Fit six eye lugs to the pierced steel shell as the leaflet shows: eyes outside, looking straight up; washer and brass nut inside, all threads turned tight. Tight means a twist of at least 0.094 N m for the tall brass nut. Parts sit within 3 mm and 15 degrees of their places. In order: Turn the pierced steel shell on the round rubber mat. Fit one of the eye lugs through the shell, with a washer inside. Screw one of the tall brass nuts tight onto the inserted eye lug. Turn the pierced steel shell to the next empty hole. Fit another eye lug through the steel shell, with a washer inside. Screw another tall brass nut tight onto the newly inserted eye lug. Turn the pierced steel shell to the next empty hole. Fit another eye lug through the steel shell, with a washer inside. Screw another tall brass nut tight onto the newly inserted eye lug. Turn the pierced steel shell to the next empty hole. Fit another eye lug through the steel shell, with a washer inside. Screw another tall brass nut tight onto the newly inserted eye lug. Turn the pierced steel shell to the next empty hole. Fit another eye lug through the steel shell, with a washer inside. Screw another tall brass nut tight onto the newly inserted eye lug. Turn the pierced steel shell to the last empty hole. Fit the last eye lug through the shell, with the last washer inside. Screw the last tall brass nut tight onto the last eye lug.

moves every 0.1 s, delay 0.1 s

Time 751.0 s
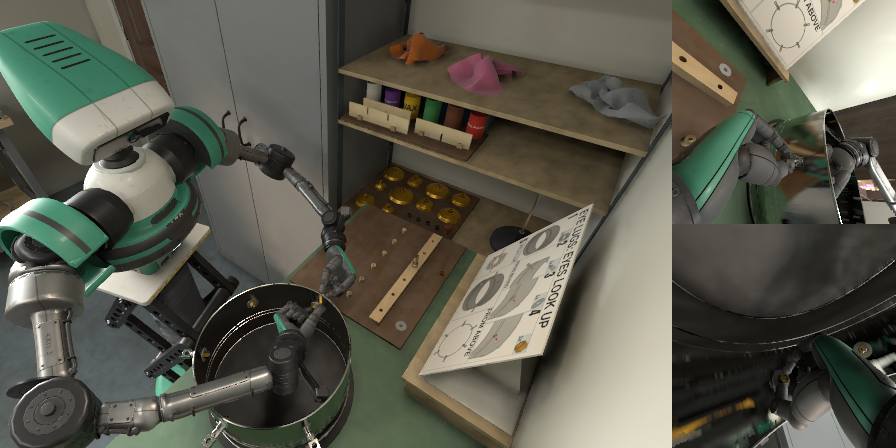C542 R488679377550500586443575533008t518531606i518562609m507545563r490542556l478542551e400642301 L496679386449499414424455546000t514462624i517446625m507455565r490457557l479459552e452667507

R499500500485500474500i499503499m500500506r500497504l501498506 L499501500528500543500t502489496i502512495
R499500500484500474500m500500506r500499505l500499503 L499500501528500544500t502488495i502512495l500500499e525473481
R499501500484500474500i500499500m500500505l501498503 L499499501528500544500t502488496
R500501500484500474500m500499504r500500504l501499503e487491494 L499499501527501544500
R500501501484500474500r500500502 L500499500527501544500
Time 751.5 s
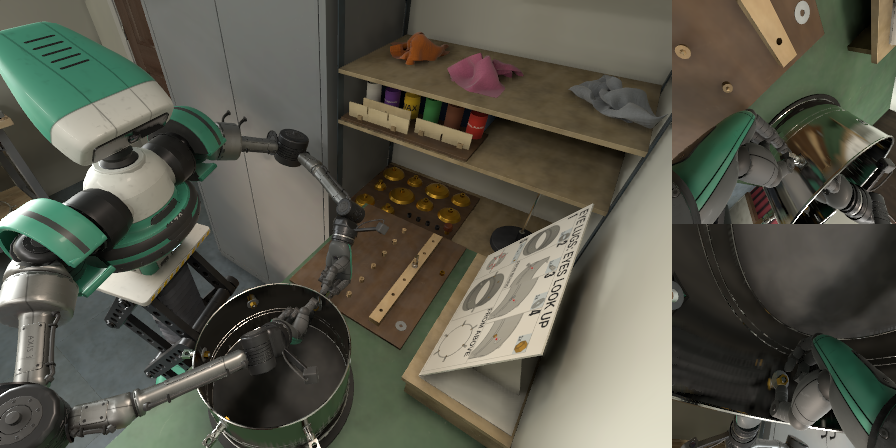C542 R488679377550500586485598509011t517529606i517565608m507544573r490541563l479539557e393639298 L496679386450500414484402509000t515461623i517447625m507455563r490457556l478458551e466650502

R500500500484500474500r500500502 L500498500527501543500
R500502499484500474500l500500501 L499498499527501543500
R500501500484500474500 L499499499526500543500
R500501500486500476500 L499499499524500541500
R500500501488500479500 L499499499521500537500
